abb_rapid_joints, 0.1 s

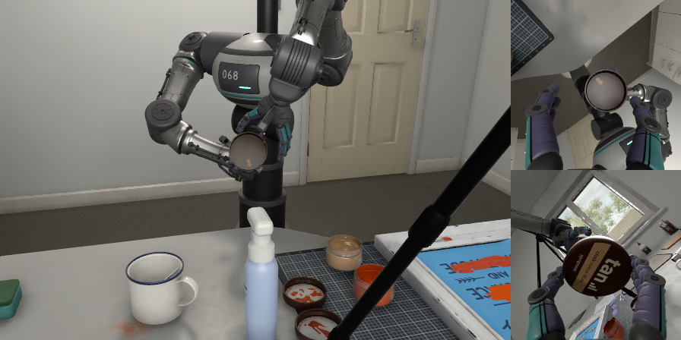R joints 56 -3 68 89 -69 81 70, 306 145 948, 72 50 48, 68 -39 -62, 65, tips 0 -38 97, 8 38 98, -8 40 98. L joints 138 12 -9 84 22 -77 73, 340 196 986, -25 -48 -84, 17 -88 45, 77, tips 0 44 97, 8 -44 98, -8 -44 98. Torso joints 302. Camera 997 579 1219, -80 -48 -36, -52 86 0
T_ROB_R: MoveAbsJ [56.2,-3.2,68.4,89.2,-68.5,81.0,69.7], vmax, fine, tool0;
T_ROB_R: g_MoveTo 65.3;
T_ROB_R: Set_thumb [0.0,-37.6,97.4];
T_ROB_R: Set_index [7.6,38.4,98.1];
T_ROB_R: Set_middle [-7.6,39.6,98.2];
T_ROB_L: MoveAbsJ [138.3,11.5,-8.6,83.6,21.8,-77.1,73.4], vmax, fine, tool0;
T_ROB_L: g_MoveTo 77.1;
T_ROB_L: Set_thumb [0.0,44.0,97.4];
T_ROB_L: Set_index [7.6,-44.4,97.8];
T_ROB_L: Set_middle [-7.6,-44.3,97.7];
Set_torso [301.8];

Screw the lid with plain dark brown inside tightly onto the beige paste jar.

T_ROB_R: MoveAbsJ [57.0,-0.6,70.0,95.7,-62.3,79.3,57.1], vmax, fine, tool0;
T_ROB_R: g_MoveTo 50.7;
T_ROB_R: Set_thumb [0.0,-12.5,95.3];
T_ROB_R: Set_index [7.6,20.3,98.2];
T_ROB_R: Set_middle [-7.6,20.1,99.1];
T_ROB_L: MoveAbsJ [143.3,10.1,-11.3,95.0,22.6,-63.3,72.6], vmax, fine, tool0;
T_ROB_L: g_MoveTo 81.7;
T_ROB_L: Set_thumb [0.0,46.8,96.5];
T_ROB_L: Set_index [7.6,-46.5,96.8];
T_ROB_L: Set_middle [-7.6,-46.4,96.7];
